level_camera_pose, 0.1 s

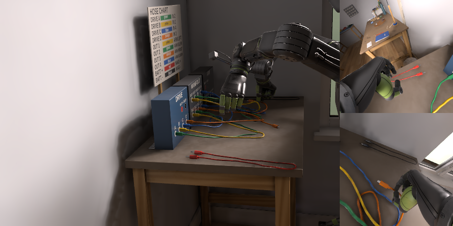R 380 467 1823, -15 98 11, 57 0 82, 0, tips 17 37 107, 19 50 108, 7 45 63, -10 43 56, -22 42 51. L 151 366 1317, -23 97 8, 31 0 95, 9, tips 18 -30 106, 18 -65 108, 7 -43 74, -10 -40 66, -22 -39 59. Base. Camera 504, -2 26 97, 100 7 0
R595617706485598511557500582000t500500500i500500500m500500500r500500500l500500500 L538592579477597508531500595009t500500500i500500500m500500500r500500500l500500500 B500500500

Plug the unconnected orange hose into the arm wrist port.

R599620712487598513568499573000t503517489i503486489m500500501 L538592579478597508531499595010t499500500i500500499
